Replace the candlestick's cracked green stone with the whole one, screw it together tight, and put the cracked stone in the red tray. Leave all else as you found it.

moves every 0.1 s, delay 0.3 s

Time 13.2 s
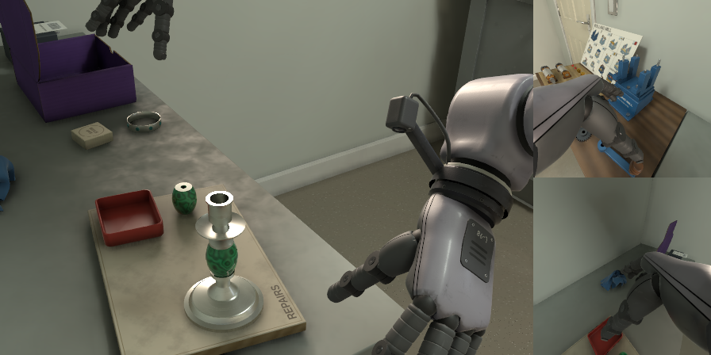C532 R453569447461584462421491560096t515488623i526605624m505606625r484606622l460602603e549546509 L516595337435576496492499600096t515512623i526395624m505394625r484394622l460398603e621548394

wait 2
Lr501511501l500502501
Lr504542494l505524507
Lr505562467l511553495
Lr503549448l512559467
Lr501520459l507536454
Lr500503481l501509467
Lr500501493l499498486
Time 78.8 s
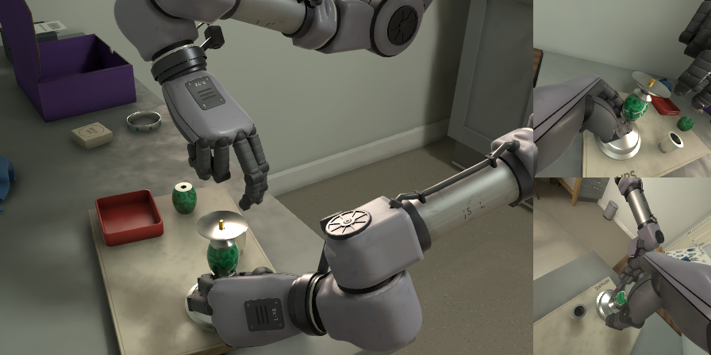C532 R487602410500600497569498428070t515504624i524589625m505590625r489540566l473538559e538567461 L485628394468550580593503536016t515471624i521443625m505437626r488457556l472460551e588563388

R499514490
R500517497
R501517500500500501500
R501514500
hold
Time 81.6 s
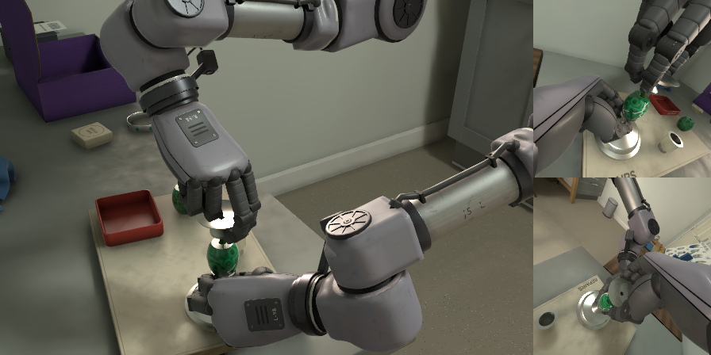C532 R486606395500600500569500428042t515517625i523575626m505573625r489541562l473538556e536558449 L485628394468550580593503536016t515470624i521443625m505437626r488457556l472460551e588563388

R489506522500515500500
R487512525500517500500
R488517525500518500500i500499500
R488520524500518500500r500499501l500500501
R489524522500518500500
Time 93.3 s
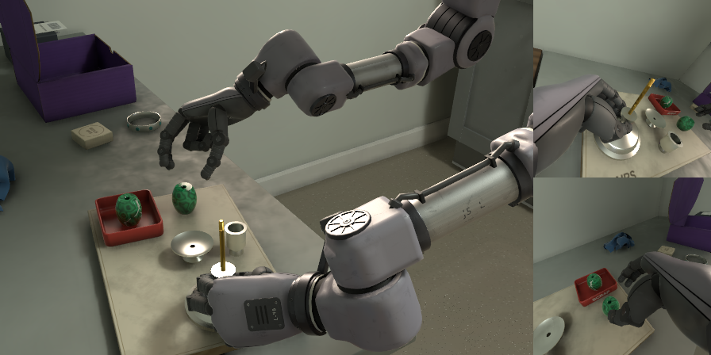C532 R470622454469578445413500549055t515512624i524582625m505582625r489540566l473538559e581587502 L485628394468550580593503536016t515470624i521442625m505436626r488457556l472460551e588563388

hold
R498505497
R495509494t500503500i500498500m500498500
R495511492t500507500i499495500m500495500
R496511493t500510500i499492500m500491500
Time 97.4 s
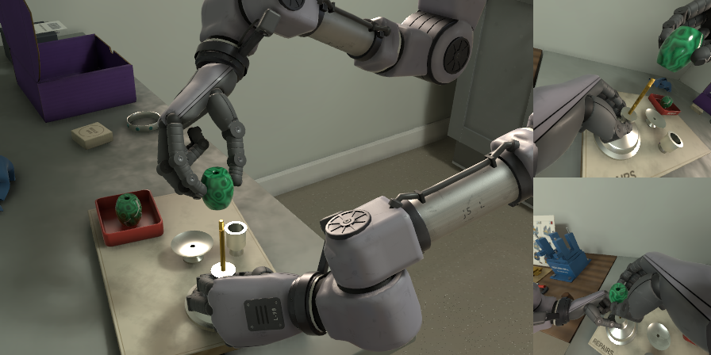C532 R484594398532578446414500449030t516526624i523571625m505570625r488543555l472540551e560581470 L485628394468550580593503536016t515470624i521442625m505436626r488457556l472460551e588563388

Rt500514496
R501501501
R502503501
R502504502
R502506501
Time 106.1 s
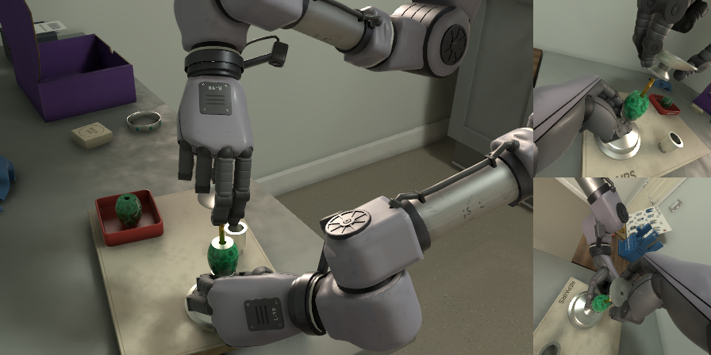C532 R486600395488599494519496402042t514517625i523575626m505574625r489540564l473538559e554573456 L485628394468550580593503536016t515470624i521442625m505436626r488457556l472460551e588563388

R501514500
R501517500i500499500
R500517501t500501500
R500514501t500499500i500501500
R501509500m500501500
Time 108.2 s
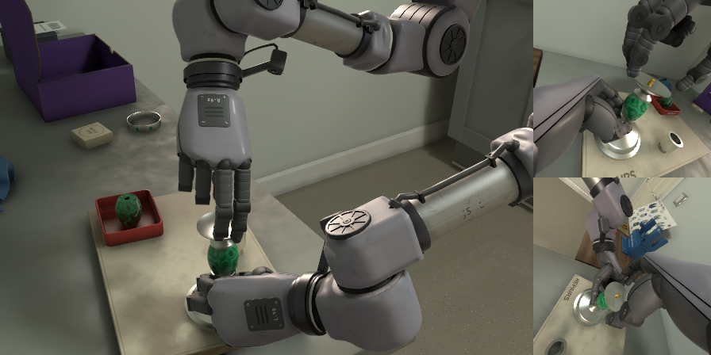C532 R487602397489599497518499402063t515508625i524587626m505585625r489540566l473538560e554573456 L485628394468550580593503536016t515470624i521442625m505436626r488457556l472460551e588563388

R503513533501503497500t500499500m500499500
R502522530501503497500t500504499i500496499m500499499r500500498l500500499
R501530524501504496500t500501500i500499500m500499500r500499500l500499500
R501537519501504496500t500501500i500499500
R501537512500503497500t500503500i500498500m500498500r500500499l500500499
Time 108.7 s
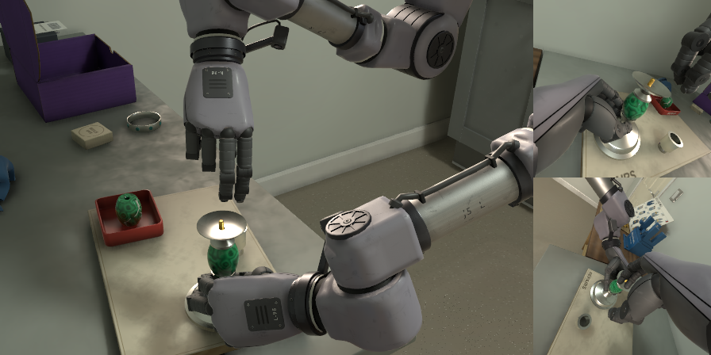C532 R488602412494600499513499401047t515515625i523577626m505577625r489540566l473538560e554578469 L485628394468550580593503536016t515470624i521442625m505436626r488457556l472460551e588563388

R501535506500502498500t500501500i500500499m500499500r500501500l500501500
R501524502500502499500i500501500
R501510500m500501500r500500501l500500501
hold
R500500500
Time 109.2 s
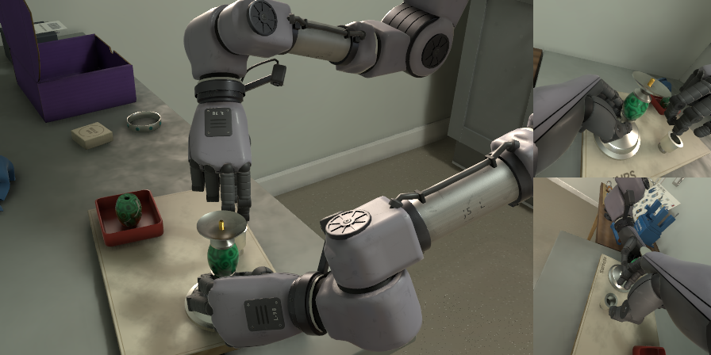C532 R488618421499600500508500400042t515518624i523575625m505575625r489540565l473537559e555581479 L485628394468550580593503536016t515470624i521442625m505436626r488457556l472460551e588563388

hold
R501505500
R500513500t500501500i500499500
R500518500t500504500i500496500m500497500
R500518501t500505500i499495500m500493500
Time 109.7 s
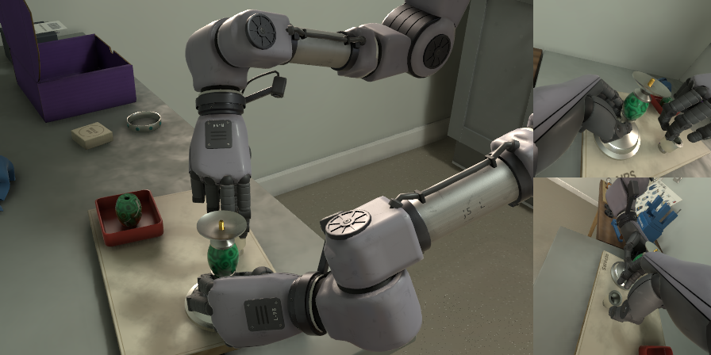C532 R488623421500600500507500400043t515518625i523576626m505576625r489540566l473538560e556581479 L485628394468550580593503536016t515470624i521442625m505436626r488457556l472460551e588563388

R501513501t500505500i499495500m500490500
R501506500t500505500i499494500m500495500
Rt500504500i499495500m500496500
Rt500504500i500496500
Rt500505500i500497500m500497500
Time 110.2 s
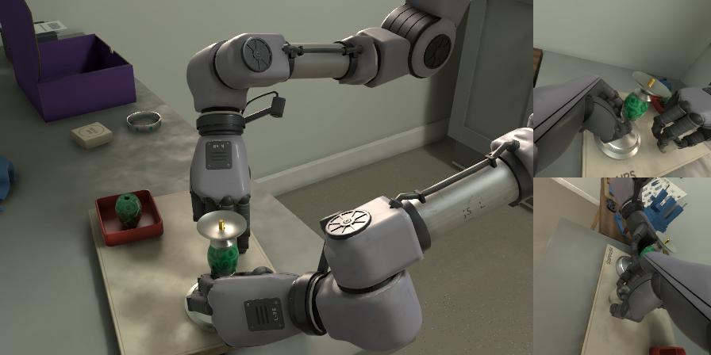C532 R488630421500600500507500400033t515522625i523571626m505569625r489540566l473538560e556582479 L485628394468550580593503536016t515470624i521442625m505436626r488457556l472460551e588563388

Rt500506498i500497499m500498499r500500499l500500499
Rt501511497i499494498m500496498r500500497l500500498
Rt501516495i499491497m500493497l500500497
Rr500500497
Rt502516496i499491498m500493498r500500497l500500498
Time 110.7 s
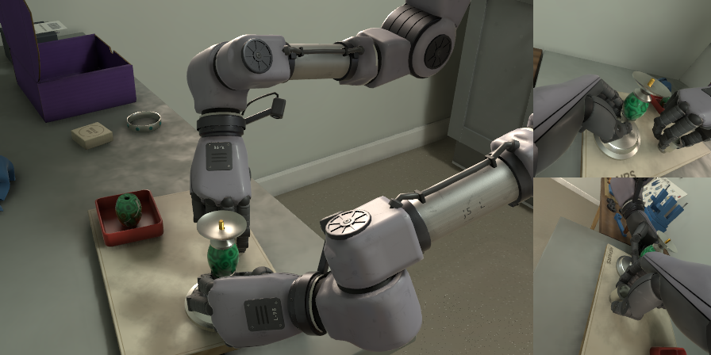C532 R488631421500600500507500400024t515527625i522566626m505565625r489540566l473538559e556582479 L485628394468550580593503536016t515470624i521442625m505436626r488457556l472460551e588563388

Rt502515496r500500497l500500498
Rt502510498i499493499m500496499r500500497l500500498
Ri499493498r500501497l500500498
R501494500l500501498
R501485500t501509498i500494498r500501498l500501498
R500473499500499500500m500497499r500501498l500501498
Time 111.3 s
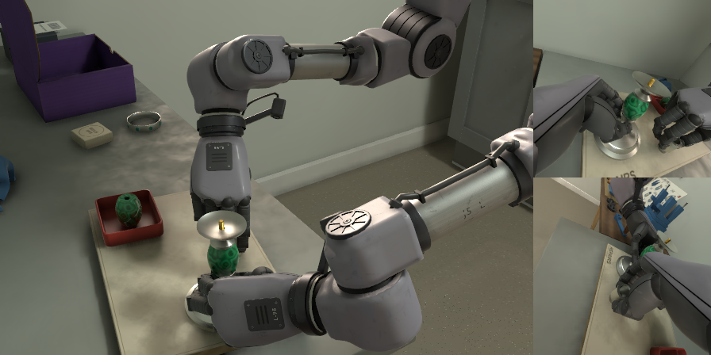C532 R488631421500600500507500400021t515529624i522565626m505564625r489540560l473538555e556582479 L485628394468550580593503536016t515470624i521442625m505436626r488457556l472460551e588563388

R500463497500498500500l500501498
R499458492500497500500r500501499
R499456487501497499500t501511497i499493498m500496498l500501499
R498458481501497499500t501513496m500495498
R498461475500497499500t501514496i499492498
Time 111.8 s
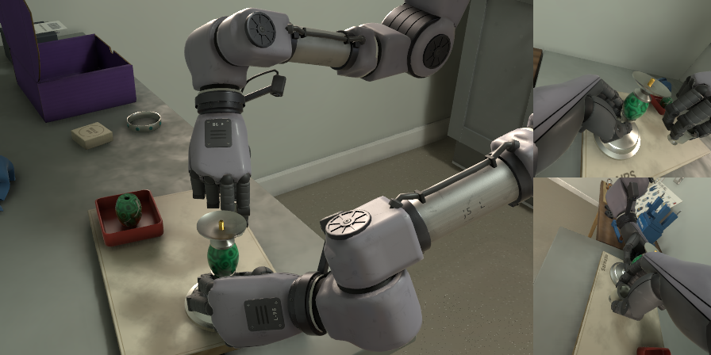C532 R488620420499600499508500400022t515528624i522565625m505564625r488542556l473539552e555581479 L485628394468550580593503536016t515470624i521442625m505436626r488457556l472460551e588563388

R498466469500497500500t501515496m500495498
R497473466500497500500t502515496i499491498m500494498 Li499517493
R498484467i499491497
R498493472500498500500
R499502478
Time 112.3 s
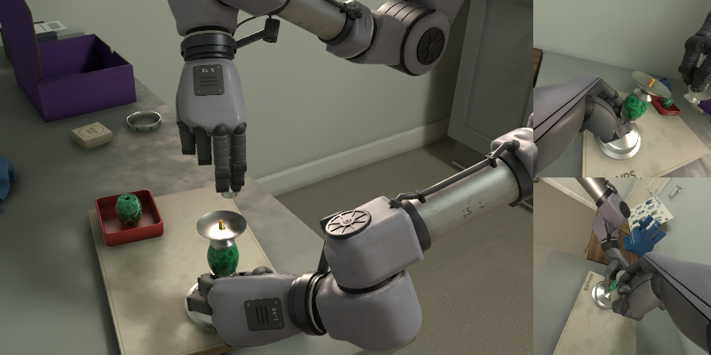C532 R487598409500600500513500401021t515528624i522565625m505564625r488543556l472540551e549575465 L485628394468550580593503536016t515470624i521442625m505436626r488457556l472460551e588563388

R499509487500499500500
R500510494
hold
hold
hold
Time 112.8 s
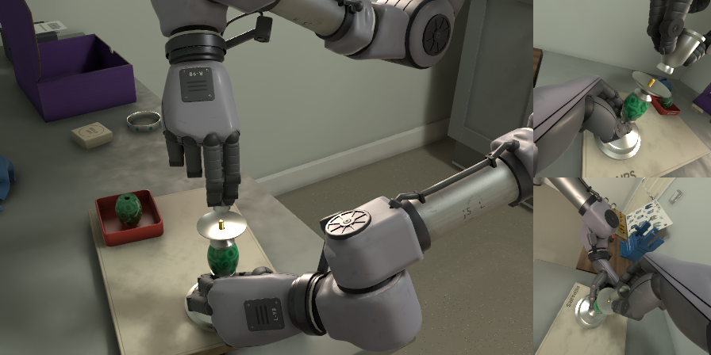C532 R486596396500600500517500401021t515528624i522565625m505564625r488543556l472540551e547569454 L485628394468550580593502536016t515470624i521442625m505436626r488457556l472460551e588563388

R501502500
R501503500
R500505500
R500507500
R501508500
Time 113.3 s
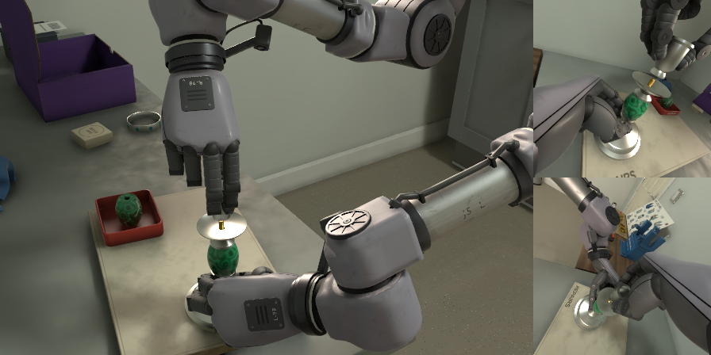C532 R486597395500600500517500401021t515528624i522565625m505564625r488543556l472540551e547569454 L485628394468550580593502536016t515470624i521442625m505436626r488457556l472460551e588563388

R501507501
hold
R500502500
R501501500
hold
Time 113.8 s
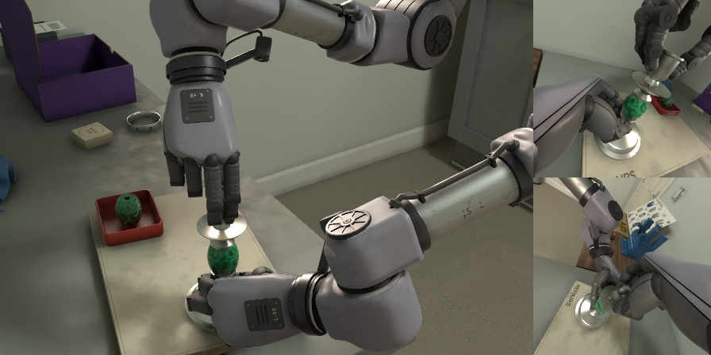C532 R486601395500600500517500401021t515528624i522565625m505564625r488543556l472540551e548569454 L485628394468550580593502536016t515470624i521442625m505436626r488457556l472460551e588563388

hold
R501501500500502500500
R501501500500505500500
R501501500500509500500
R501501500500512500500
R501501500500513500500
R501501500500513500500
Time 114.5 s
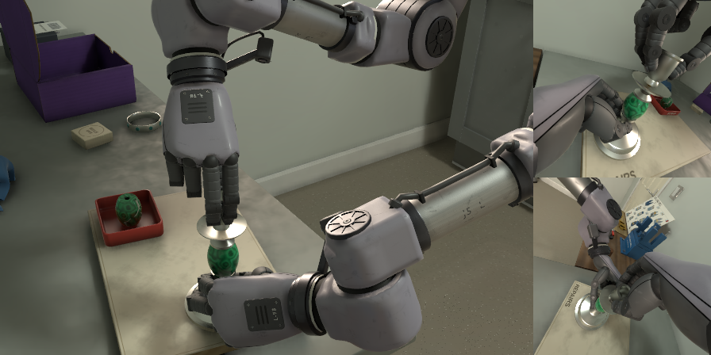C532 R486601395500600500514500401021t515528624i522565625m505563624r488543556l472540551e549570454 L485628394468550580593502536016t515470624i521442625m505436626r488457556l472460551e588563388

R501501500500510500500
R501501500500507500500t502512497i499494499m500496499
R501501500500505500500t501504499i500498499m500499499
Rt500499500i500501500m500501500
R501501500500491500500
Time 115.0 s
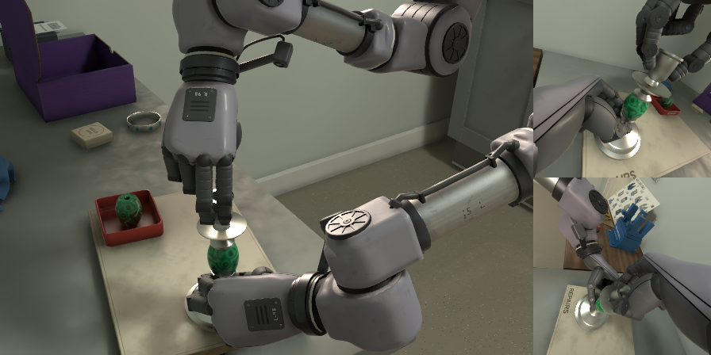C532 R486601395500600500492500400021t515528624i522564625m505563624r488543556l472540551e554572454 L485628394468550580593502536016t515470624i521442625m505436626r488457556l472460551e588563388

R500501500501477500500i500501500m500501500
R500500501501464500500t501500500i500501500m500501500
R500500500500456500500t500497500i500503500m500503500
R500500500499453499500t500494500i501506500m500506500r500499503l500499502
R500499500500452499500t500502500i500499500m500499501r500497510l501498509
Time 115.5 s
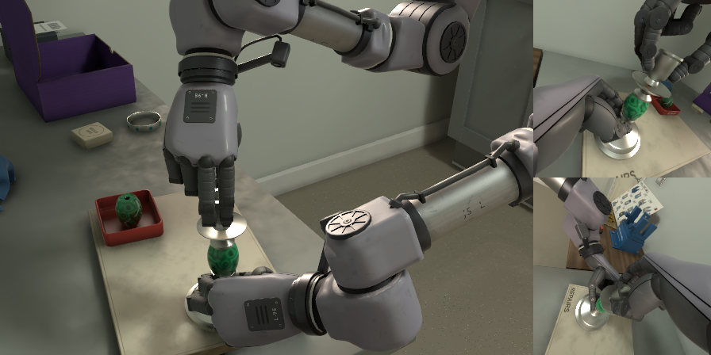C532 R486601395500600500503500400025t515526624i522566625m505565625r488543556l472540551e551571454 L485628394468550580593503536016t515470624i521442625m505436626r488457556l472460551e588563388

R500499501500453500500t500505499i500499500m500499500
R501499500500455500500t500502500i500501500m500500501
R501499500500465500500t500502500i500499500m500499500
R500499500500478500500t500500501i500500501m500499500
R501500501500488500500t501509498i500495499m500495498r500501499l500500499
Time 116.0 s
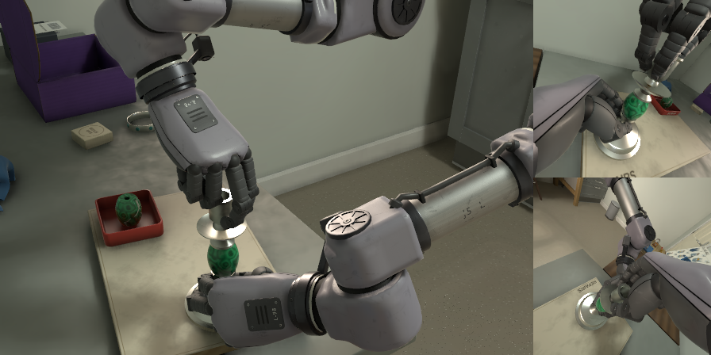C532 R486601395500600500577500437027t515526624i522568625m505567625r489540564l473538558e533554447 L485628394468550580593503536016t515470624i521442625m505436626r488457556l472460551e588563388

R501500500500495500500t501518495i499491498m500491497r500500497l500500497
R501501500501507500500t502521493i499489497m500490496
R501500499501520500500m500491497r500500497l500500498
R501501500500532500500t502520494r500500497l500500498
R501501500499542500500r500500497l500500498
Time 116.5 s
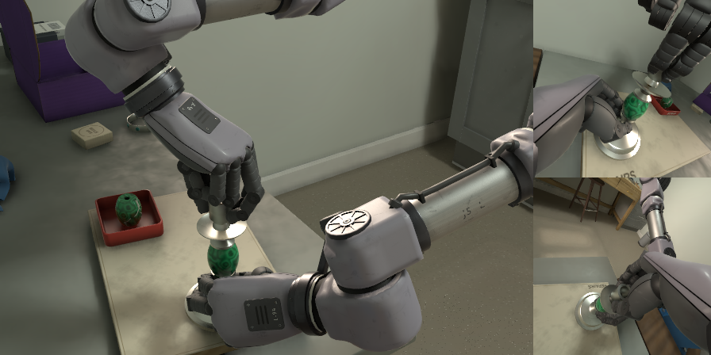C532 R486601395500600500596500471021t515529624i522566625m505564624r489540565l473538558e527539440 L485628394468550580593502536016t515470624i521442625m505436626r488457556l472460551e588563388

R501501500499548500500t502519494r500500497l500500498
R501501500500552500500t502517494i499493498m500492497r500501497l500500498
R501501500500554500500t502516496m500493498l500501498
R501501499499554500500t502515496i500494499m500494498r500501498l500501498
R500500500499547500500t502514496r500501498l500501498
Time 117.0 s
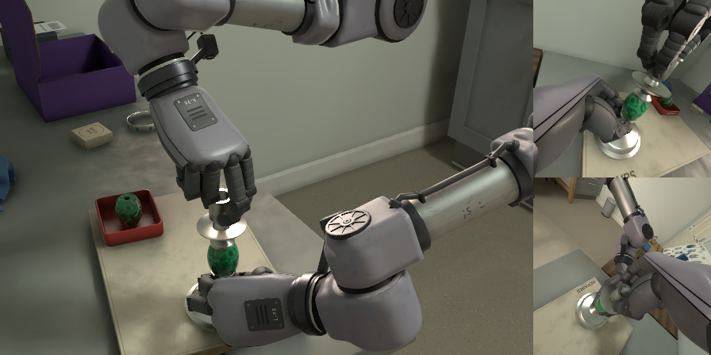C532 R486601395500600500568500427020t515529624i522565625m505564624r489540560l473538555e537560450 L485628394468550580593502536016t515470624i521442625m505436626r488457556l472460551e588563388

R500500500500534500500t502512497i500496499m500495498
R500501500500521501500t501506499i500498499m500497499r500501500
R500501500500511501500t499500500i500500499m500499500r500499501l500500501
R500500500501504500500t500499500m500501500
Ri500501500
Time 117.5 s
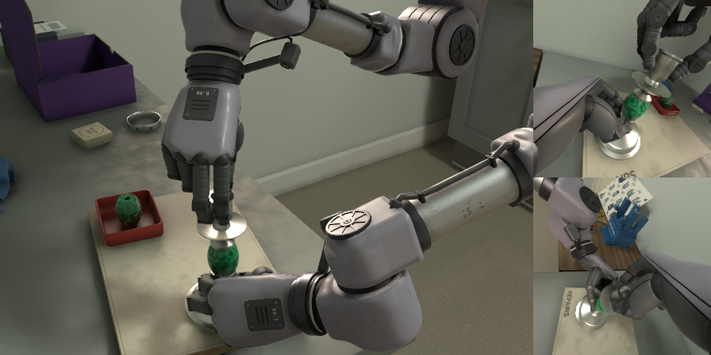C532 R486601395501600500484500401021t515529624i522565625m505564625r488542556l473539552e557573453 L485628394468550580593502536016t515470624i521442625m505436626r488457556l472460551e588563388

Rm500501500
Rt500499500i500502501m500502500
Rt500494500i501506501m500505500r500500501l500499501
Rt500493500i501506500m500506500r500499505l500499504
Rt500495500m500505500r500499506l500499505
Rt500499500i500501500r500500506l500499504
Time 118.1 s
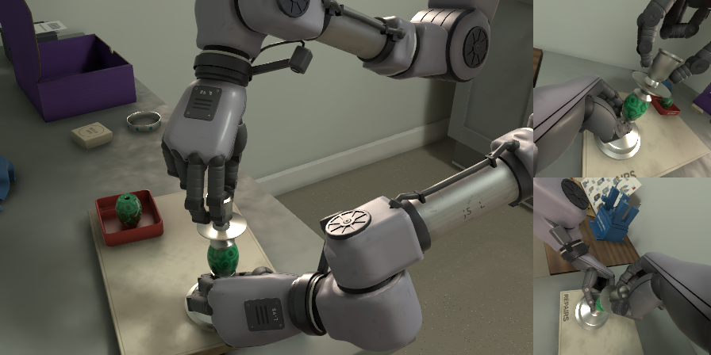C532 R486601395500600500469500405025t515526624i522567625m505566625r488541557l473539553e560574452 L485628394468550580593502536016t515470624i521442625m505436626r488457556l472460551e588563388

R501501500500492500500r500500504l500500503
R501501500500479500500 Lt504473489i499518492
R500500501500465500500l500500501
R499500501500454500500
R499500501500448500500
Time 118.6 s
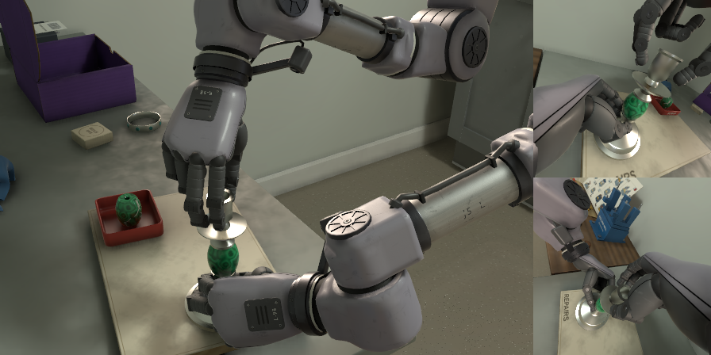C532 R486601395500600500470500405037t514520624i523573625m505572625r489540564l473537558e559573453 L485628394468550580593502536016t515470624i521442625m505436626r488457556l472460551e588563388

R500500500499445499500t501501500
R500499500499447499500t501504500i500496500m500497500
R500499500500451499500t500505500i500495500m500496500
R501499500500458500500t500505500i500495500m500496500
R501499500500469500500t500505500i500495500m500496500
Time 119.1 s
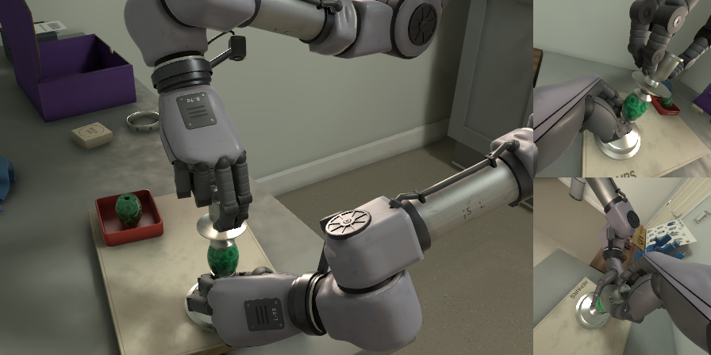C532 R486601395499600501544501410037t514521624i523573625m505573625r489540565l473538559e540562451 L485628394468550580593503536016t515470624i521442625m505436626r488457556l472460551e588563388

R501500501500480500500m500496500
R501500501501489500500t500505498i500497499m500498499
R501500500501498500500t501512496i500494498m500496498r500501498l500500498
R500500499500511500500t501513496m500496498r500500497
R500500500500524500500t501513497i500494499r500500497l500500497
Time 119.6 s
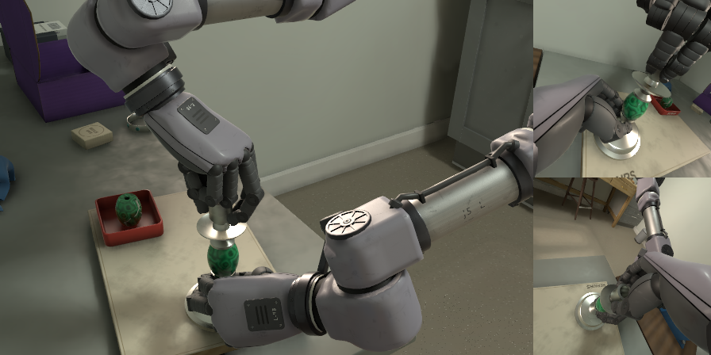C532 R486601395500600500594500465025t515527625i522567626m505567625r489540565l473538559e528540441 L485628394468550580593503536016t515470624i521442625m505436626r488457556l472460551e588563388

R501500500500536500500t501513497i499493498m500496499r500500497
R501500500500544500500t501514497i499491498m500495499r500500497l500500498
R501500500500549500500t501516495m500494498r500500497l500500498
R501501500499553500500t502517495i499490497m500493498r500501497l500500498
R501501500499554500500t502516495i499491497m500494498r500501497l500501498
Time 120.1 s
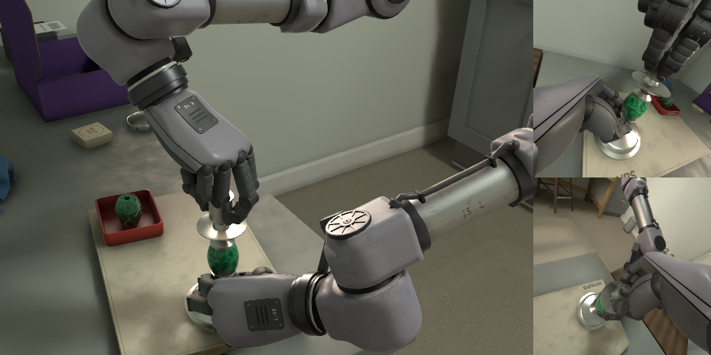C532 R486601395500600501581500442021t515529624i522566625m505565624r489540562l473538556e532552446 L485628394468550580593503536016t515470624i521442625m505436626r488457556l472460551e588563388

R500500499500552500500t502514496i499492498m500495499l500501498
R500500500500542500500t502513496i499493498r500501498l500501498
R500500500500531501500t502510498i500494499m500497499r500501499
R500500500500518501500t501504499i500498499m500499499l500500501
Rt499500500i500500499m500500499r500499501
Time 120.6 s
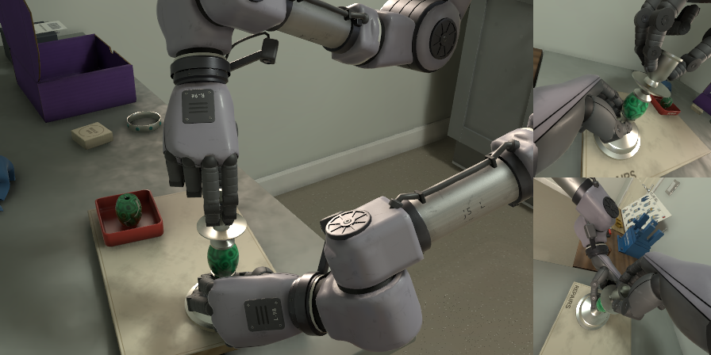C532 R486601395501600500500500400021t514529624i522565625m505564624r488541557l473538553e552571454 L485628394468550580593503536016t515470624i521442625m505436626r488457556l472460551e588563388

R500500500501491500500i500501500m500501500
R500500500501475500500t500499500m500501500
R499500500500461500500i500501500m500501500
R500501500500451500500t500498500i500503500m500503500
R500500501500447500500t500494499i501506500m500506500r500500502l500499501
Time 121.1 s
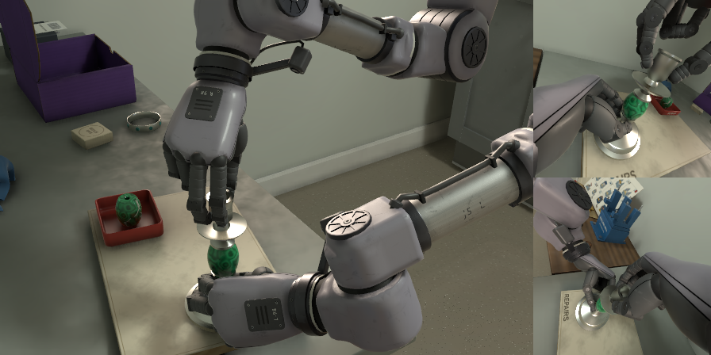C532 R486601395500600499471499404023t514528624i522566625m505565624r488541557l473539553e558573453 L485628394468550580593503536016t515470623i521442625m505436626r488457556l472460551e588563388

R500500501500446499500t500501500i500499500m500500501r500499509l500499506
R500500501500449499500t500505500i500495500m500497501
R500499500500452499500t500505500i500495500
R501499500500461499500t501501500i500499500m500499500
R501499500500472500500t501507498i500497499m500497499r500500499l500500499
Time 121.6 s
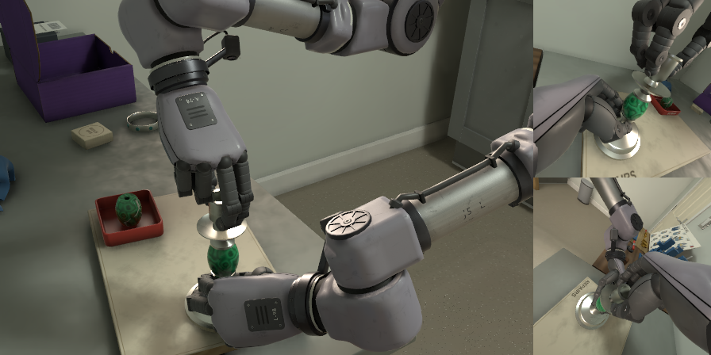C532 R486601395499600500550501413032t515523624i523571625m505570625r488541559l473538554e538561451 L485628394468550580593503536016t515470623i521442625m505436626r488457556l472460551e588563388

R501500501500483500500t501516496i499493498m500494497r500500497l500500497
R501499500500491500500t501520494i499490497m500492496
R501499500500502500500m500493497r500500497l500500498
R501500500500514500500t501519494i499489497m500491497r500500497l500500498
R501500500500527500500l500500498
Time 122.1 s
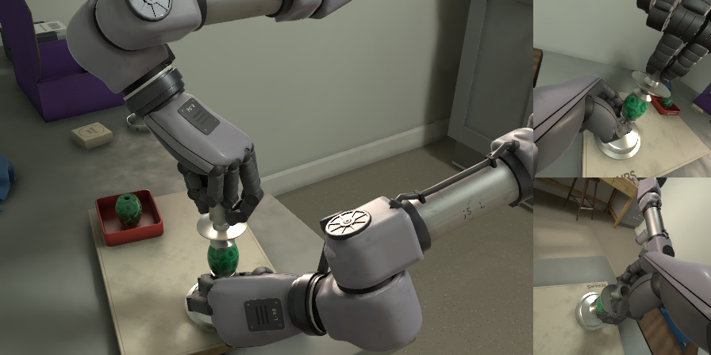C532 R486601395500600500595500469022t515529624i522566625m505565625r489540565l473538558e527539440 L485628394468550580593503536016t515470623i521442625m505436626r488457556l472460551e588563388

R501500500500538500500t502518494i499490497m500492497r500500497l500500498
R501500500500546500500t502516495i499492498m500493498l500501498
R500500500500550500500t502515496m500494498r500501497l500501498
R500500500500553500500t502514496i499493498l500501498
R501500500499555500500t502513496m500495498r500501498
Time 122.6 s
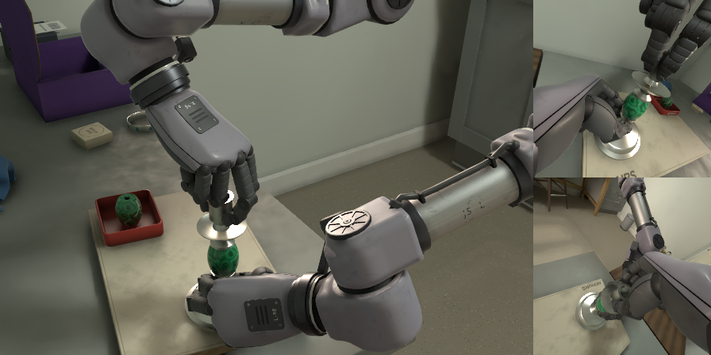C532 R486601395500600500579500438020t514529624i522565625m505564625r489540560l473538554e533553447 L485628394468550580593503536016t515470623i521442625m505436626r488457556l472460551e588563388

R500500500499550500500t502512497i500494498r500501499l500501499
R500500500500539500500t501511497r500501499l500501499
R500499500500526500500t501507498i500496499m500497499
R500499500500514501500t500502500i500499500m500499500l500499500
R500500500501506501500t500499500i500501500m500501500r500499501l500499501
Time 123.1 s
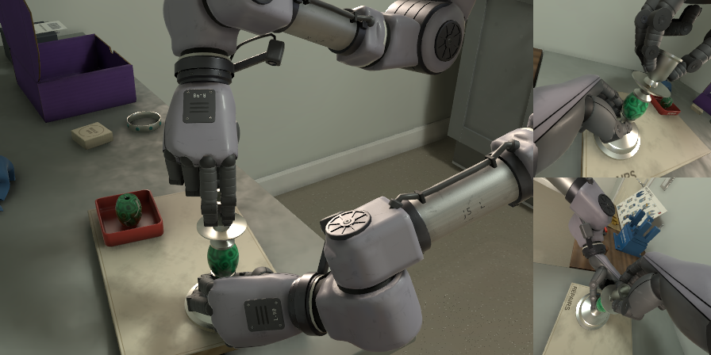C532 R486601395501600500494500400021t515529624i522566625m505565625r488541557l472539552e553572454 L485628394468550580593503536016t515470623i521442625m505436626r488457556l472460551e588563388

hold
R500500500500500500500i500501500m500501500
Rt500500499i500501500m500501500
Rt500497500i500503500m500504500
Rt500493500i501505500m500506500r500499503l500499503
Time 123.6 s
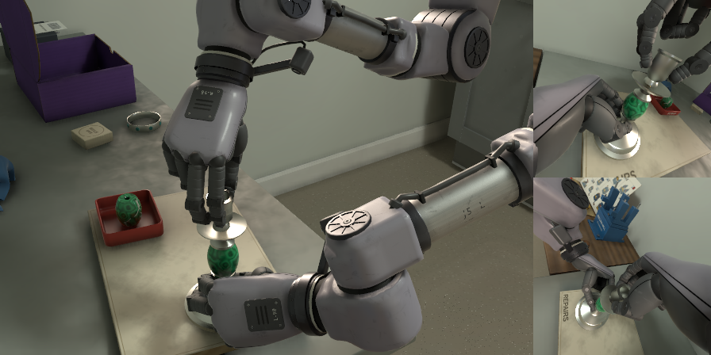C532 R486601395500600500468500405025t515527624i522567625m505566625r488541557l473539552e560574452 L485628394468550580593503536016t515470623i521442625m505436626r488457556l472460551e588563388

Rr500499506l500499505
Rt500497500m500503500l500499505
R501501500500496500500r500500505l500500504
R501501500500484500500
R500500501500471500500r500500502
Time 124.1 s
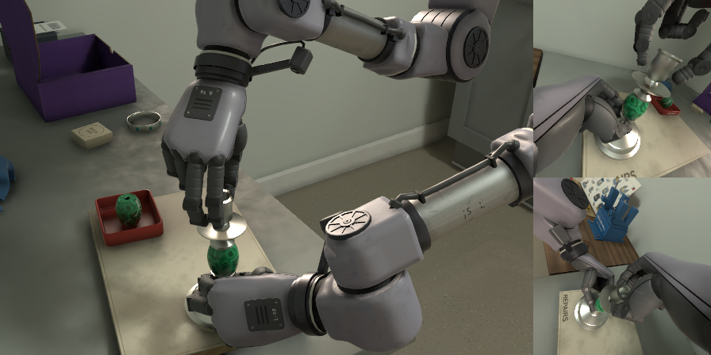C532 R486601395500600500469500405034t515522624i523571625m505571625r489540559l473538554e560574452 L485628394468550580593503536016t515470623i521442625m505436626r488457556l472460551e588563388

R500500501500458500500r500500501l500500501
R500500501500449500500r500500501
R500500500500446499500
R500499500500447499500t500502500i500498500m500498500
R500499501500449499500t500504500i500496500m500495500
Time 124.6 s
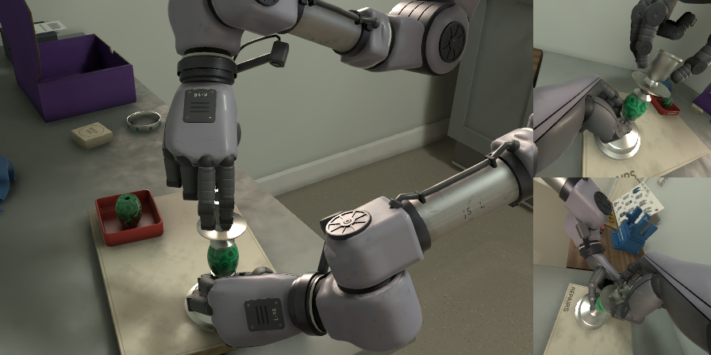C532 R486601395499600500508500400037t515521624i523573625m505573625r489540565l473538559e550571454 L485628394468550580593503536016t515470623i521442625m505436626r488457556l472460551e588563388

R500499500500453500500t500504500i500496500
R501499500500464500500t500504500i500496500m500495500
R501499500500476500500t500503500i500496500m500496500
R501500501501486500500t500503500i500496500
R501500501501494500500t501500500i500499500m500499500
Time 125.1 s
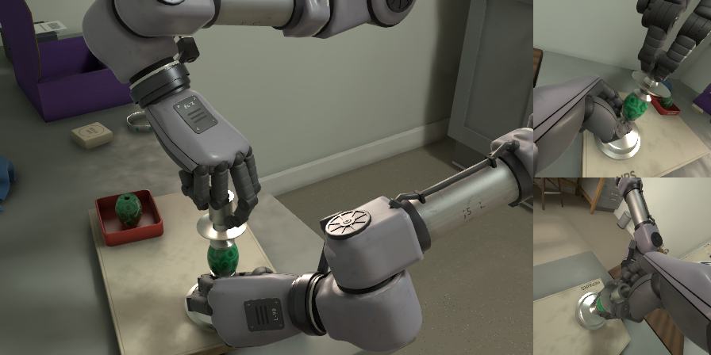C532 R485601395500600500586500449030t515524624i522569625m505569625r489540566l473538559e531549445 L485628394468550580593503536016t515470623i521442625m505436626r488457556l472460551e588563388

R501501500500506500500t501507499i500497499m500497499r500500499l500500499
R500501500500518500500t501515496i499493498m500494497r500500497l500500497
R500501501500531500500t502520494i499490497m500491496
R501501501500541500500t502518494r500500497l500500498
R501500501500547500500t502519494i499489497m500490497r500500497l500500498
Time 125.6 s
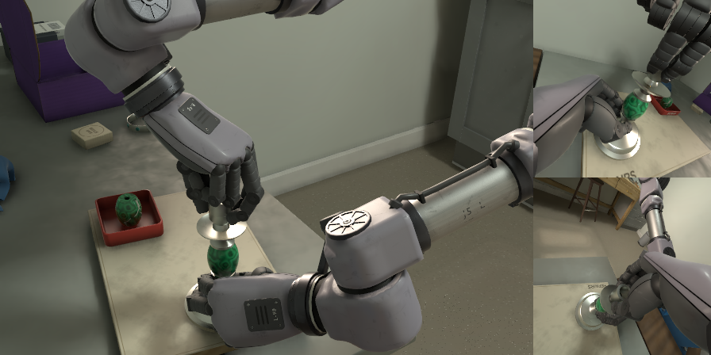C532 R486601395500600500594500467024t515527624i522566625m505565625r489540566l473538559e528540440 L485628394468550580593503536016t515470623i521442625m505436626r488457556l472460551e588563388

R501500500500551500500r500500497l500500498
R501500500499555500500t503518495r500500497l500500498
R501500500499555500500t503517495i499490497m500492497r500501497l500501498
R501500500499548500500t503515496i499492498m500493497r500501497l500501498
R501500500500535500500t502512497i499493499m500494498l500501498
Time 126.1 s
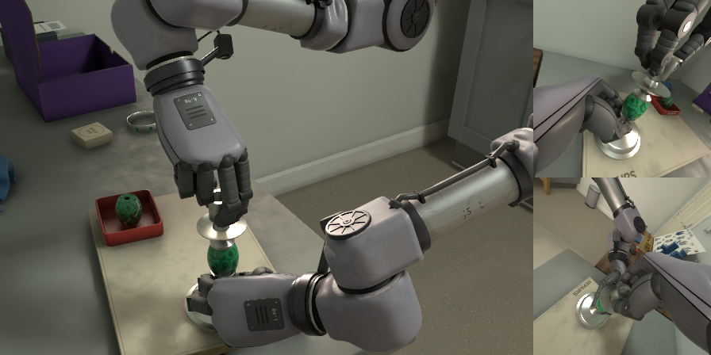C532 R486601395500600501546501411021t514529624i522565625m505564625r489540561l473538555e541564452 L485628394468550580593503536016t515470623i521442625m505436626r488457556l472460551e588563388

R500500500500521500500t501506498i500497499m500497499r500500499l500500499
R500501500501511500500t500501500i500500499m500499500r500499502l500499501
R500501500501498501500t500500499m500501500
R501500500500482501500t500499500i500501500r500500501
R501500501500466500500m500501500 Lt504474490
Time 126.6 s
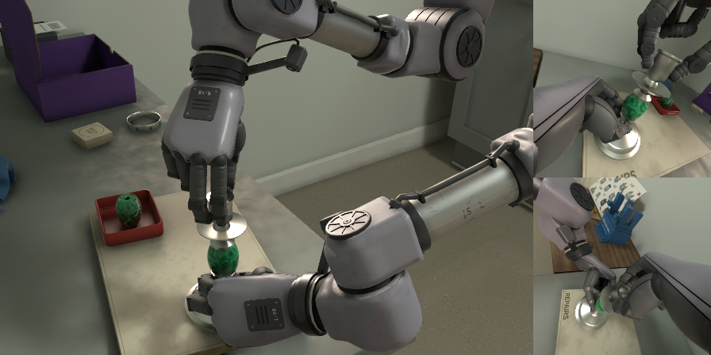C532 R486601395501600499473499404022t514528624i522565626m505564625r488541557l473539552e559574453 L485628394468550580593503536016t515470623i521442625m505436626r488457556l472460551e588563388

R500500501501454500500t500499500i500501500m500501500
R500500500500448500500t500496500i500505500m500505499r500500501l500500501
R500500500500445499500t500495500i501506500m500509499r500499504l500500503
R500500501500447499500t501504500i500497500m500498500r500499507l500500506
R500499500500451499500t501505500i500496500m500497500r500500506
